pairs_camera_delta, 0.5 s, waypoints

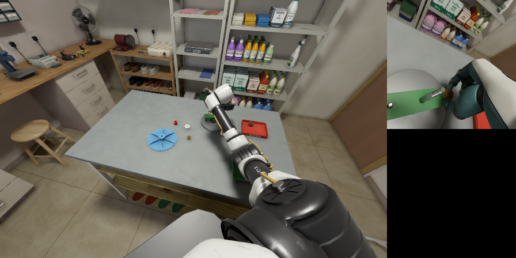R 177 -99 841, -2 69 73, 52 -62 60, 7, tips 13 31 124, 18 62 126, 7 44 68, -10 40 60, -21 39 55. Base. Head -33 45. Camera 1460, 1 -69 -73

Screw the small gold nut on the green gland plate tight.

position x=-1 y=-1 z=+0 rotation rx=-1.1 ry=+26.4 rz=+26.7 grip=-7 thumb thumb_x=+8 thumb_y=+27 thumb_z=-10 index index_x=+2 index_y=-26 index_z=-11 middle middle_x=+0 middle_y=+1 middle_z=-5 ring ring_x=-1 ring_y=+2 ring_z=-3 little little_x=+0 little_y=+1 little_z=-3 | base forward=+0 left=+0 turn_left=+0.0
